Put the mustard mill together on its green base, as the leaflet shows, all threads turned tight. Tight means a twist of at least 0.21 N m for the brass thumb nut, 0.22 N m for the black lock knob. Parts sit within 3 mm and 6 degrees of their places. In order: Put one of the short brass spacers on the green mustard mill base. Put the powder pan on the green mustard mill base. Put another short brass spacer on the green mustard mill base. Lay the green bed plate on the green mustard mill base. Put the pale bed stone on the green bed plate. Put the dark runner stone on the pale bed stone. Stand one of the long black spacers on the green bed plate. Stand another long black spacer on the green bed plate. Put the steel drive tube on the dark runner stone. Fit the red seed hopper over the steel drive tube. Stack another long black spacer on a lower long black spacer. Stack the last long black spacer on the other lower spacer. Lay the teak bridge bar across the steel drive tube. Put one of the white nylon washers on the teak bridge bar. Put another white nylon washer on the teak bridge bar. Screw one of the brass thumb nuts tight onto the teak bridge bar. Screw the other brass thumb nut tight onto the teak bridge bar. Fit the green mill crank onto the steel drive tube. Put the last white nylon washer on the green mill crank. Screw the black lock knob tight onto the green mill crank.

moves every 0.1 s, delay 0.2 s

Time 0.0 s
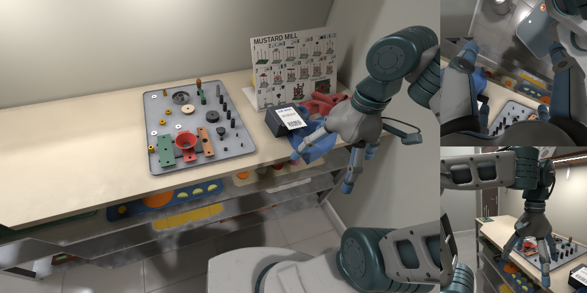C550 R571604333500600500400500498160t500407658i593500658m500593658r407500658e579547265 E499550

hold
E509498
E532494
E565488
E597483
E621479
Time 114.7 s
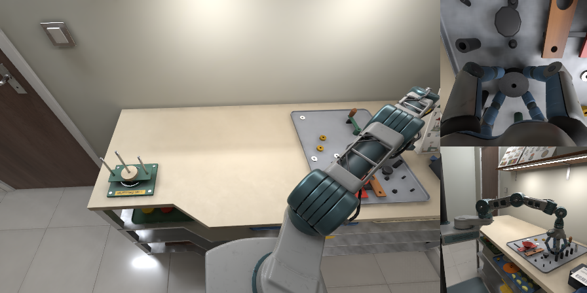C551 R661674388500600500425500567055t500463657i537500657m500537657r463500657e607594343 E497552

Rm500483494
Ri483500494
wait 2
R496491499
R491482499
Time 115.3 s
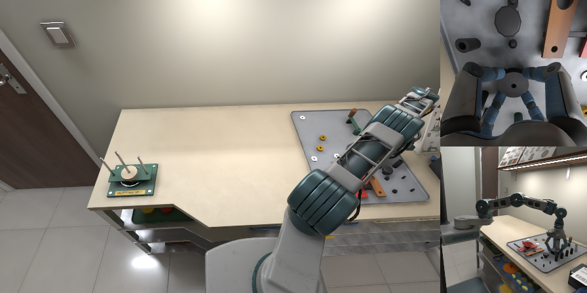C551 R661674388500600500425500567050t500465656i535500657m500534657r466500657e607594342 E497552

R478481498
R465485495
R453488494e458466498
R447488493
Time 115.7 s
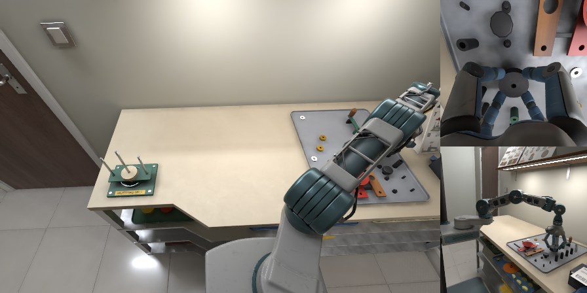C551 R657669387500600500425500567050t500465656i535500657m500534657r466500657e602588342 E497552

R445489492
R446489492
R447489492
R446489493
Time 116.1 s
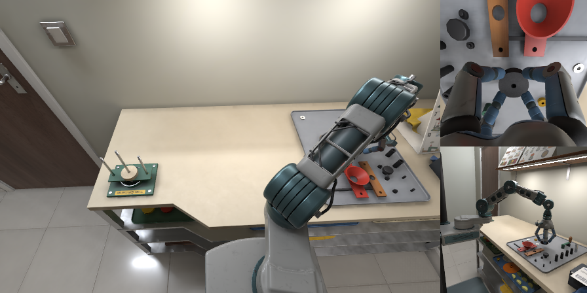C551 R635664384500600501425500567050t500465656i535500657m500534657r466500657e584573340 E497552

R446489493
R446489493
R446489493
R446489493
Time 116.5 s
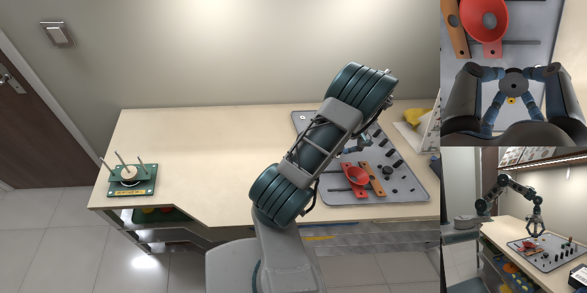C551 R612659381500600501425500567050t500465656i535500657m500534657r466500657e565562336 E497552

R446489493
R446490493
R447490493
R447489493e462492482
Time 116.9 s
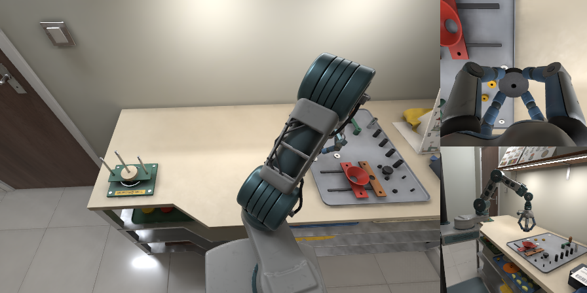C551 R588655378500600501425500567050t500465656i535500657m500534657r466500657e548554329 E497552

R446489493
R445489492
R447490493
R447490493
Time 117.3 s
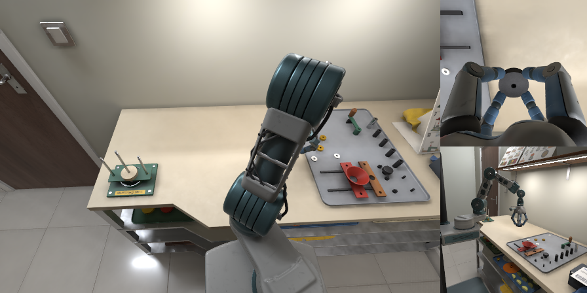C551 R565651374500600500426500567050t500465656i535500657m500534657r466500657e532550321 E497552

R446489493
R446489493
R447490493
R446490493
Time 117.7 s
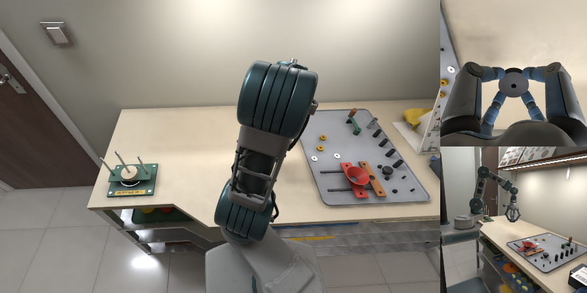C551 R542646371500600500426500567050t500465656i535500657m500534657r466500657e519548311 E497552

R446489493
R446490492
R447490493
R447490493
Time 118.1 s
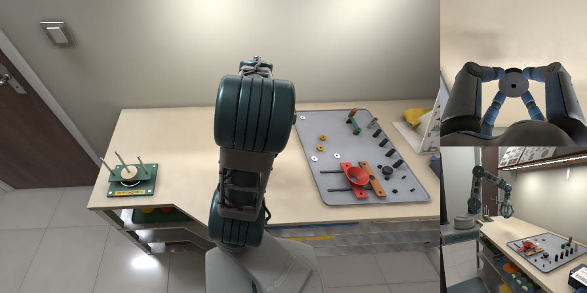C551 R518642368500600500426500567050t500465656i535500657m500534657r466500657e510547303 E497552

R446489493e483501491
R446489493e482502493
R446490493
R447490493
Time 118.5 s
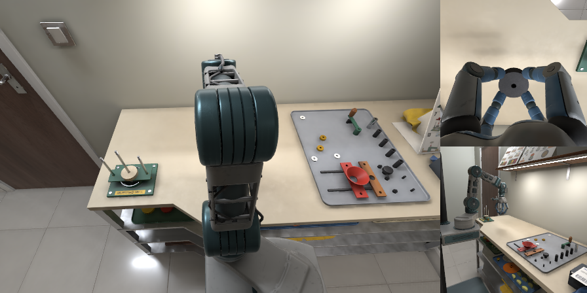C551 R495638365500600500426500567050t500465656i535500657m500534657r466500657e503547297 E497552

R447490493
R446490493
R447490493
R447489493
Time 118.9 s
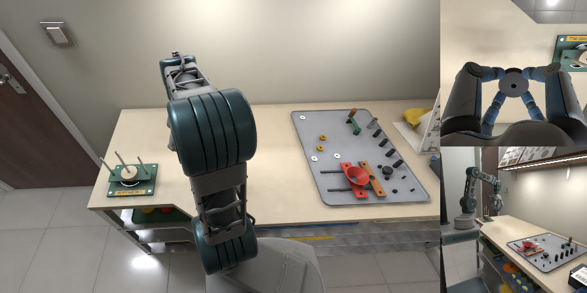C551 R472633361500600500426500567050t500465656i535500657m500534657r466500657e496548297 E497552

R447489493
R446490493
R446490493
R447490493
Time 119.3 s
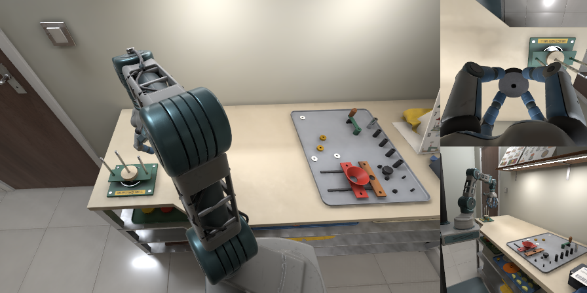C551 R449629358501600500426501567050t500465656i535500657m500534657r466500657e487550299 E497552

R451491494
R456493495t500509498m500483494r516499495
R468499496r516499495
R479504497i482499493r516499494
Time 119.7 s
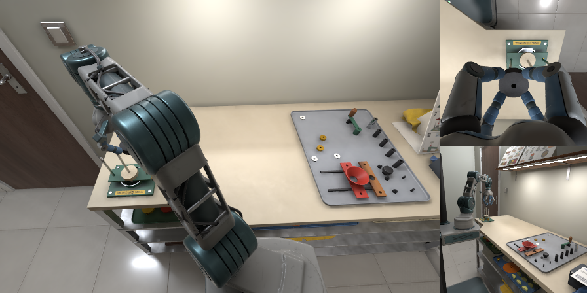C551 R426624355501600500426501567050t500465656i535500657m500534657r466500657e476556304 E497552

R490503499
R497501500
hold
hold
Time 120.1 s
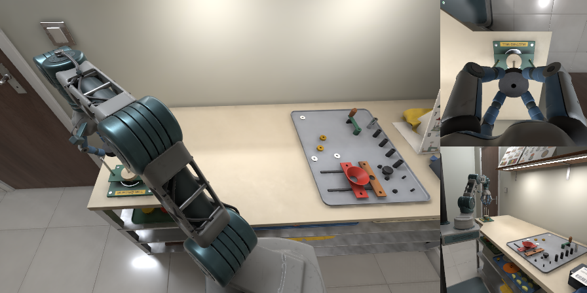C551 R415625353500600500425501567050t500465657i535500657m500534657r466500657e470560306 E497552

hold
hold
R501501500
R501503500e497502496
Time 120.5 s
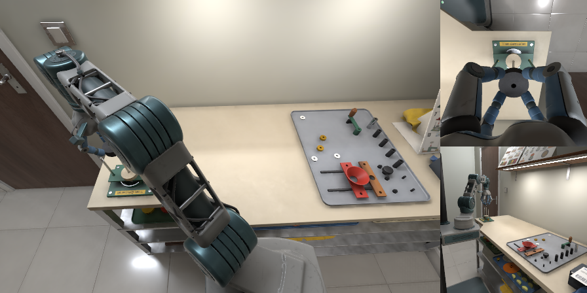C551 R415625354500600500425500567050t500465657i535500657m500534657r466500657e470560306 E497552

R501504499e497502496
R500504499e499500498
R500506500
R500507500
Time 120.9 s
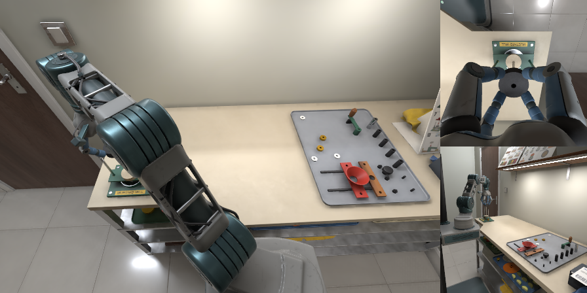C551 R416627353500600500425500567050t500465657i535500657m500534657r466500657e469560305 E497552

hold
R501500500
hold
hold
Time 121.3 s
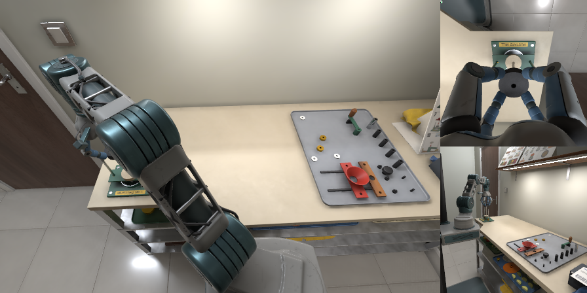C551 R415629353500600500425500567050t500465657i535500657m500534657r466500657e469561305 E497552

R500509500
R500519500
R500526500
R500529500t500509497i482499493r516499494
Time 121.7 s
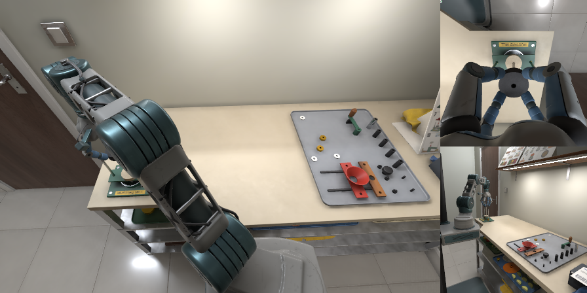C551 R415632353500600500425500567050t500465657i535500657m500534657r466500657e469561305 E497552

R501531500i482499493r516499494
R501531500i482499493r516499494
R500529500i482499493r516499494
R500526500i482499493r516499494
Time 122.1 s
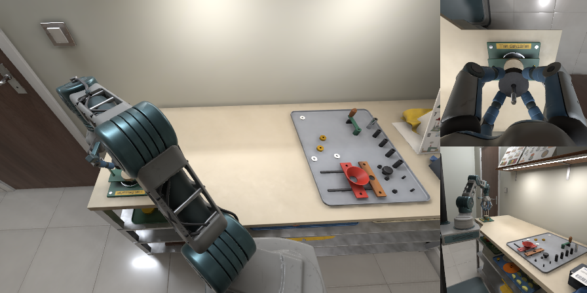C551 R416645353500600500425500567050t500465657i535500657m500534657r466500657e467562306 E497552

R501519500i482499493r516499494
R501512500t500507498i487499496m500487496r512499496
R500506500t500502500i495500499m500496499r504500499
Rt500499500i501500500m500501500r499500500
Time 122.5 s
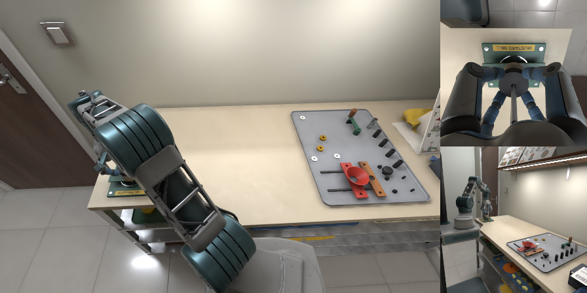C551 R416655354500600500425500567050t500465657i535500657m500534657r466500657e465565308 E497552

Rt500497500i503500500m500503500r497500500
Rt500495500i505500500m500505500r495500500
Rt500495500i505500500m500506500r494500500
Rt500496500i504500500
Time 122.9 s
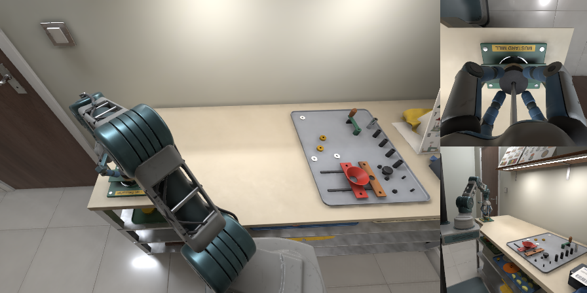C551 R415656354500600500425500567055t500463657i537500657m500537657r463500657e465565308 E497552

hold
hold
Ri501500500
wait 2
R501489500
R500476500
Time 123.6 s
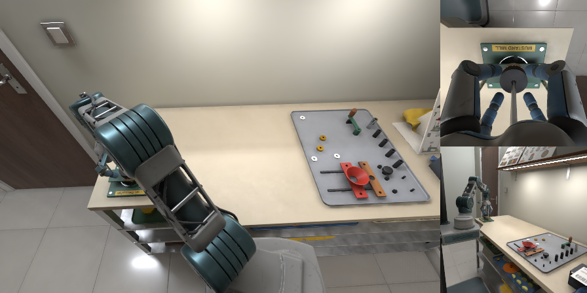C551 R415656354500600500425500567065t500458657i542500657m500542657r458500657e465565308 E497552

R500462500
R500455500
R501455500
R502460500t500505500i495500500m500495500r505500500
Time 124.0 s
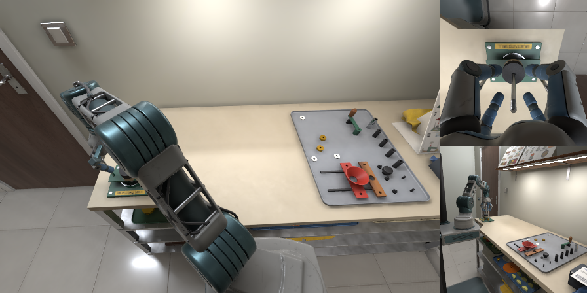C551 R415644354500600500425500567066t500458657i542500657m500542657r458500657e467563306 E497552

R508473501t500511500i489500500m500489500r511500500
R517487503500501499500t500511500i489500500m500489500r511500500
R530497505500502499500t500511500i489500500m500488500r511500500e514491492
R542503507500504499500t500504500i495500500m500495500r505500500
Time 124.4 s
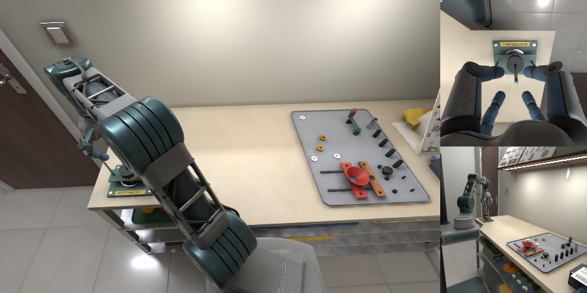C551 R418630354500600500425500567051t500466657i536500657m500536657r465500657e470559305 E497552

R553506508500505499500t500503499i494500498m500494498r506500498
R560507510501506499500t500504500i496500500m500496500r504500500
R564507510501507498500
R564507510500507498500i498500501m500497501r502500501
